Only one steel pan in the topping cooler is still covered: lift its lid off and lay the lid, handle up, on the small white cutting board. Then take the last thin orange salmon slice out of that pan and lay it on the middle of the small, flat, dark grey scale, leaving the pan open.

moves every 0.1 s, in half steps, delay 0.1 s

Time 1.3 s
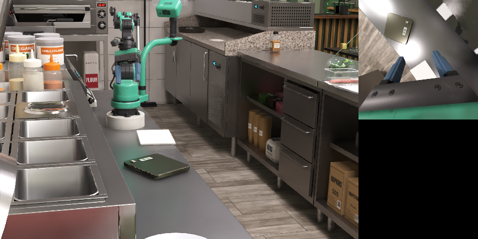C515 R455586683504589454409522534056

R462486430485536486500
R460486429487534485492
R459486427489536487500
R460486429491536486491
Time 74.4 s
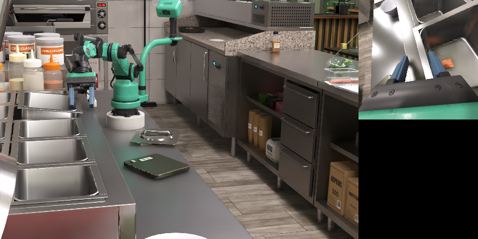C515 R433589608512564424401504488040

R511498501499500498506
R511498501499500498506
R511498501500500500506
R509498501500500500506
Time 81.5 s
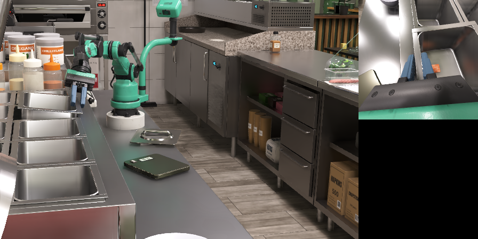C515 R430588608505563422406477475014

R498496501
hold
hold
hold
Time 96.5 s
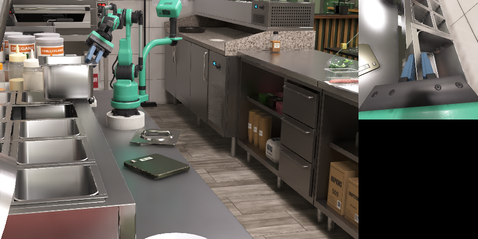C515 R434567649482553417421442479013

R500504506
hold
R500498500
hold
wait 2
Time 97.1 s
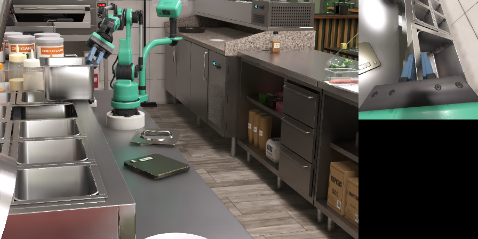C515 R434567650482553417422442479013

R500502500500500500500
R500506500
R500506500
R500504500
R500504500
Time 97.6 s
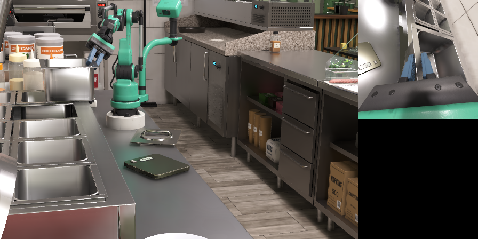C515 R434568650482554418421442479013

R500504500
R498504501502500499500
hold
hold
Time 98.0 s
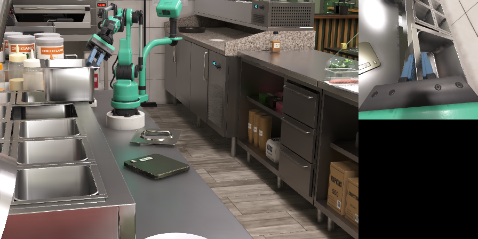C515 R434569650482553417422442479013

R500502500500500500500
R500502500500500500515
R500500500
hold
hold
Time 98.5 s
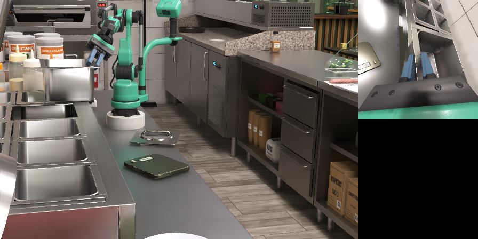C515 R434569650482553417422442479027

hold
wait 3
R502494508
R504488520
R509476539
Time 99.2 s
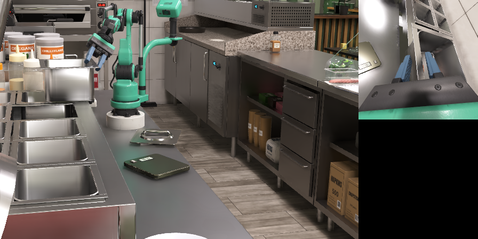C515 R435567652482553417422442479028

R510464551503498501500
R505458542512494511500
R499458528519490521503
R490464509525488524500
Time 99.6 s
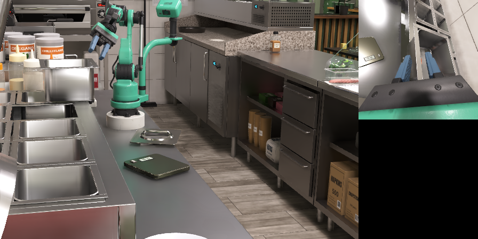C515 R436559660481558421427438471028

R487474498525486524505
R482482491525484525500
R479488488523484526503
R478494484523484524500
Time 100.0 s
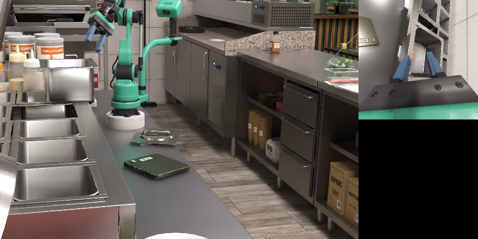C515 R432555659478568430443433452035

R476498485525484524500
R476502485525484524500
R476504485525484524504
R478508484525482524500
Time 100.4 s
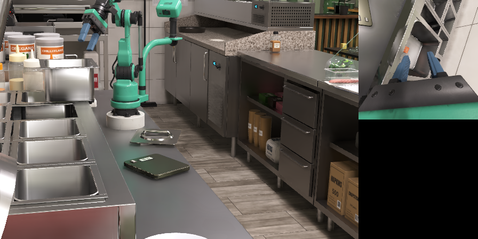C515 R427555656474576440461435435039

R478510484525482524500
R480516483526480521500
R482520485525480519500
R485526486527480518500
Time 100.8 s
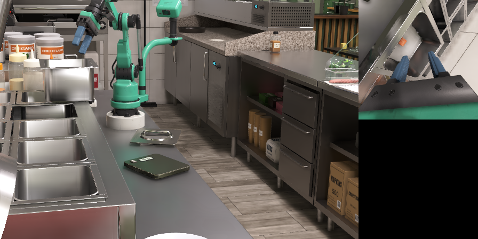C515 R423558652469582451481445419039

R487530487527480518500
R491534490526480517500
R491536490528478514500
R493540492530478509500
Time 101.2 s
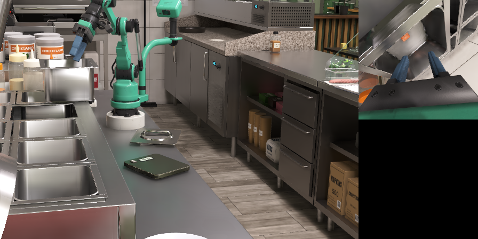C515 R421565650466586463500461408039

R494544494530478507500
R498550494530478503500
R501554497530478496500
R506556500529480491500
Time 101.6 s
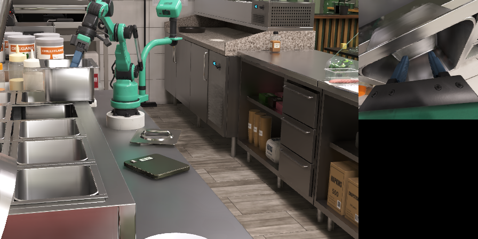C515 R420574649468592476514480403039

R511556501527482485500
R513544502522488484500
R513532502517492486500
R509520501511496490500
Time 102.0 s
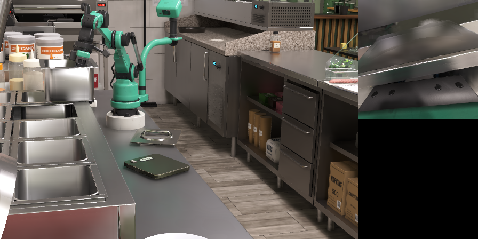C515 R422584649479597490524495403039

R507512502508498493500
R503506501503498497500
hold
hold
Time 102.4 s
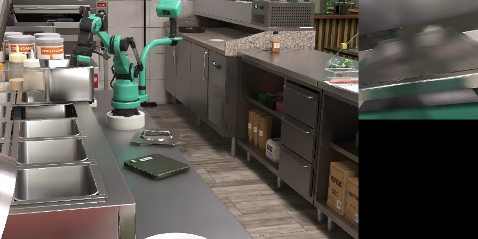C515 R423586649484598494526498404039

hold
R499506498
R499512496500500500497
R499514496500500500496
R497510499
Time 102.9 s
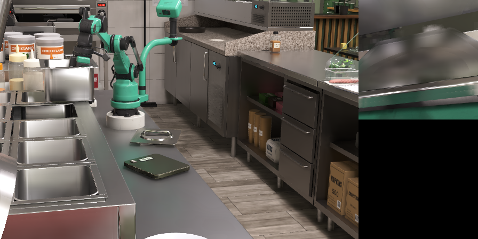C515 R423588649484598494526498404039

hold
R500502500498500501497
hold
R500500500500500500497
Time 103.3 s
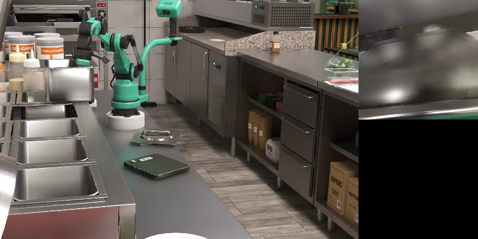C515 R423589649483598493526498404032

hold
R500500500500500500497
hold
hold
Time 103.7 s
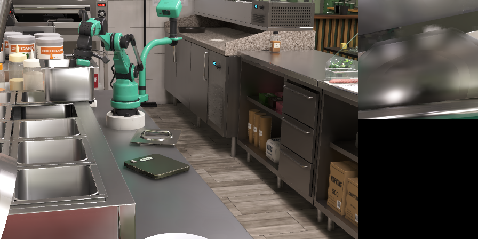C515 R423589649483598493526498404027

R497492499498500501500
R497482499496500501497
R493470498491498505496
R490462495484496509500
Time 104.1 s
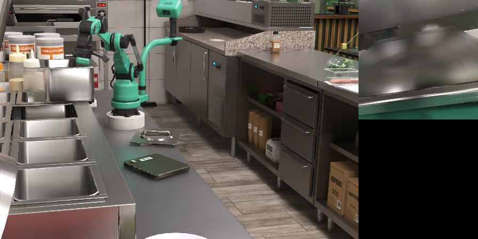C515 R422587649483598491526496404025

R491452490480494515500
R492446490475490519500
R492438488473488521500
R494432489473486519500
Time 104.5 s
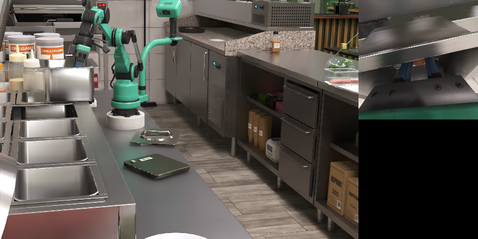C515 R420576647473593474533484407024

R499426490472482518500
R503426495473478515500
R516432499478472509500
R537442503482468504500
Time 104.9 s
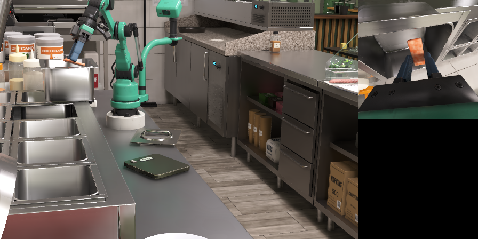C515 R421561645467582454548472417024

R559462502489464497500
R573484499498464494500
R585504497503462495500
R589520494505464496500
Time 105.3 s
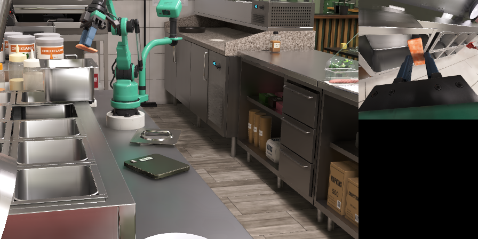C515 R434554645482580442567467434024

R591538489506462500500
R588554486505462503500
R577570483504464505500
R568584482504466507500
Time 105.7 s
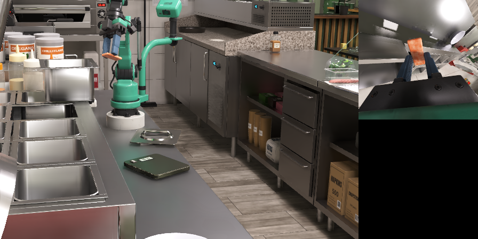C515 R452564643498582442583469453024

R559590481507468508500
R556594479508468510500
R555594480508468512500
R553594481508470512500
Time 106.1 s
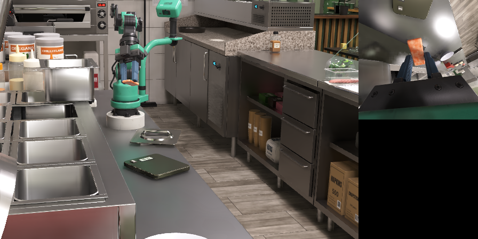C515 R465583638505584446594477473024

R551594481513470513500
R549594484517470513500
R548592484521472512500
R544590488523474513500
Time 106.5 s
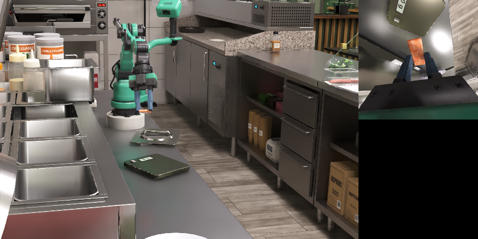C515 R476603635508590457599488493024

R537584490525478513500
R531580492525480511500
R522574495520486508500
R512562498512492504500
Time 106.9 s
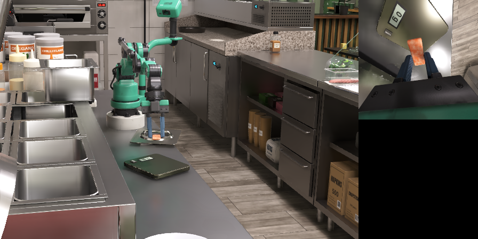C515 R483621633505597474600497507024

R504544501
R502528499
R500512500
hold
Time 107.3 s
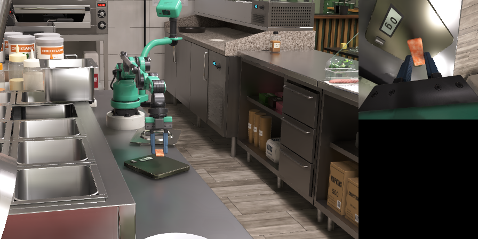C515 R484629632505597478600497509024

hold
R499508498
R501518496
R501526496
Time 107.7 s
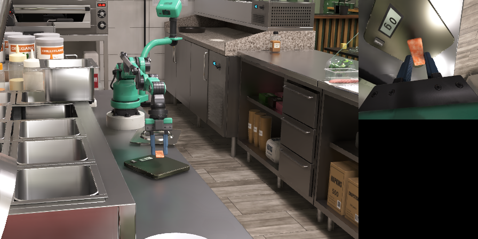C515 R484630632505597478600497509024

R501530497
R501524497
R502514499
R500506500
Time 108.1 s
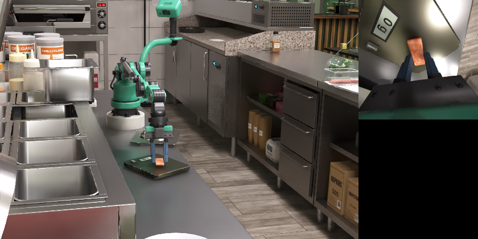C515 R484636632505597478600497509024

hold
hold
R500500500500500500518
hold
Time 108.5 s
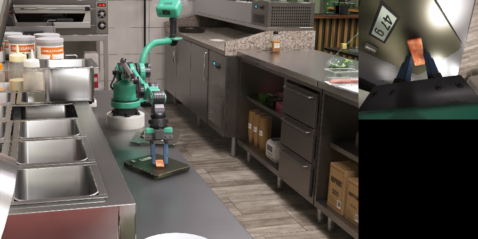C515 R484636632505597478600497509024

hold
hold
hold
hold
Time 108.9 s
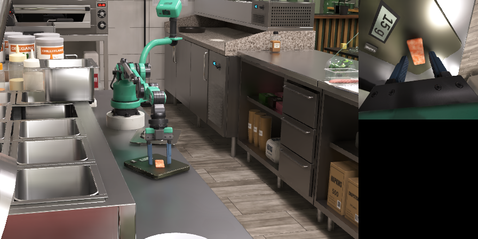C515 R484636632505597478600497509042

R500496500
R500488500
R499472504500502500500
R496454508497506499500
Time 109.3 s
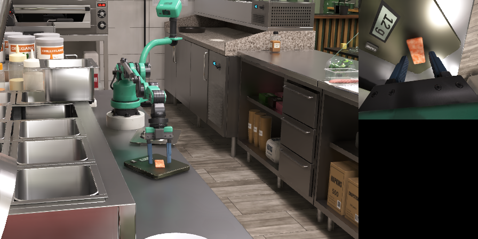C515 R484634632505597478600497509042

R495448510495512497500
R493454511492518494500
R494464513489522493500
R493474511490520495500
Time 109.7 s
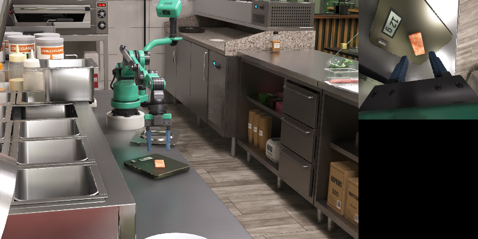C515 R483624634505596473600495499042

R494484508492514496500
R496490506495510497500
hold
R500498500499502498500
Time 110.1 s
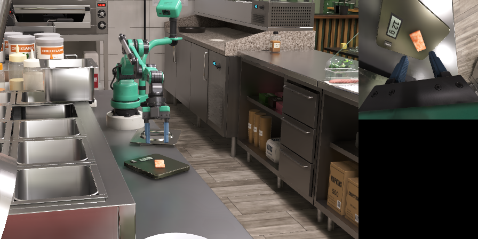C515 R482621636504594467599492489042

hold
hold
hold
R498496501500502500500
R495492504497508499500
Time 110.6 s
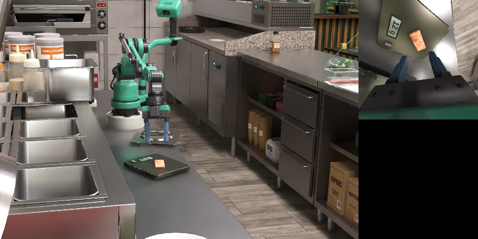C515 R482621635505594467599491489042

R489484506496516495500
R486478509495522491500
R482470510492528490500
R478466511490532489500
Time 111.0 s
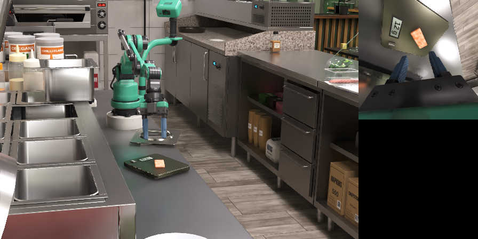C515 R480617637505593464596486477042

R477464512491534486500
R477464512491534486500
R477464512491536486500
R478464511491534486500
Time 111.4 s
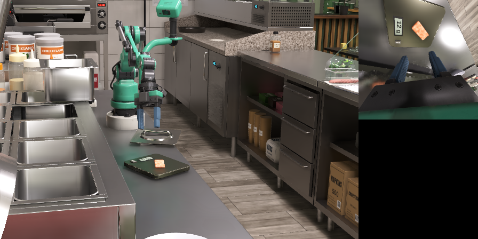C515 R475609639503590456586475456042

R479462513493534484500
R477462514493534484500
R477464514491534484500
R477464512491534484497
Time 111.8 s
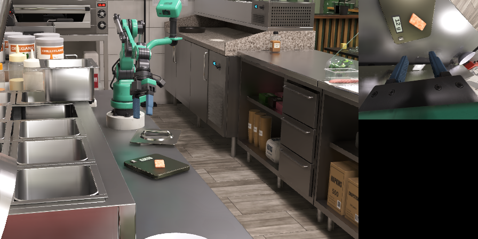C515 R470602642502587450569463438042

R477464512493532484500
R477462514492534482500
R477462514490532482496
R477462514490532482500
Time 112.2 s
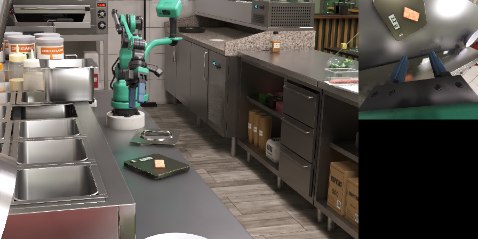C515 R466595645500584445549453427042

R477464514492532482500
R477464514492532482497
R477462512489532480500
R477462512489532480500
